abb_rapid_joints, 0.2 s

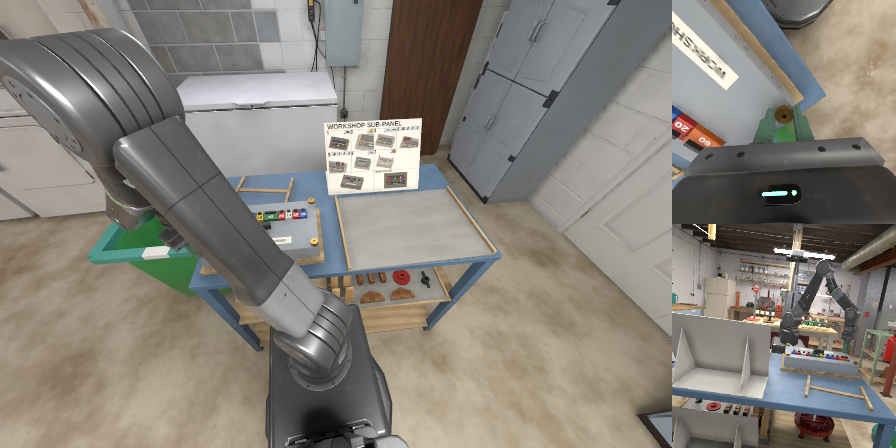R joints -53 35 94 0 51 2, 386 326 96, 0 0 -100, -78 63 0, 25. Torso joints 457. Camera -92 -13 667, 66 -12 -74, -18 -98 0
MoveAbsJ [-53.0,35.4,93.8,0.2,50.8,1.9], vmax, fine, tool0;
g_MoveTo 24.6;
Set_torso [456.9];

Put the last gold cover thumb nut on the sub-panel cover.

MoveAbsJ [-53.0,35.5,93.9,0.2,50.6,31.7], vmax, fine, tool0;
g_MoveTo 0.3;
